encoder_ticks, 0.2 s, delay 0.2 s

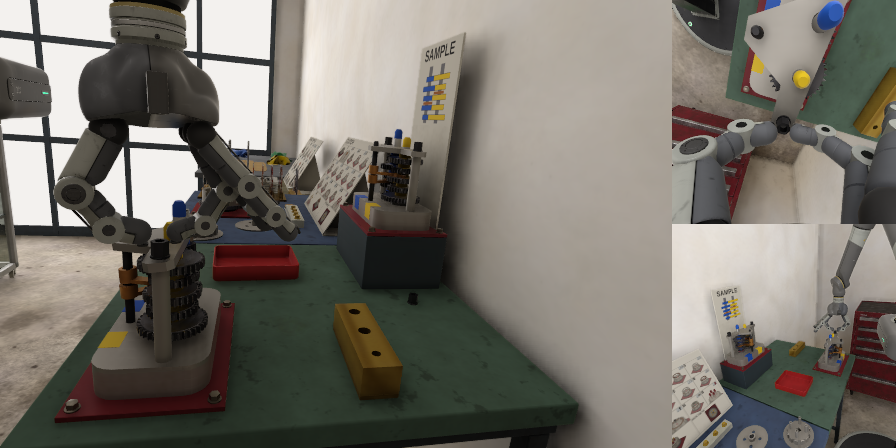R joints 44 25 -3 129 -3 30 -65, 343 -301 174, 2 0 -100, 100 10 2, 13, tips 0 -19 158, 30 116 164, 0 16 160, -30 122 159. Torso joints 886. Base. Camera 356 -711 300, 37 89 -25, 93 -37 8
2551,2334,2010,3510,2015,2388,1313,13,0,-19,158,30,116,164,0,16,160,-30,122,159,886,0,0,2048

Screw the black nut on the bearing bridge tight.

2626,2335,2095,3508,1934,2394,1051,0,0,-17,157,30,125,157,0,14,159,-30,125,157,886,0,0,2048
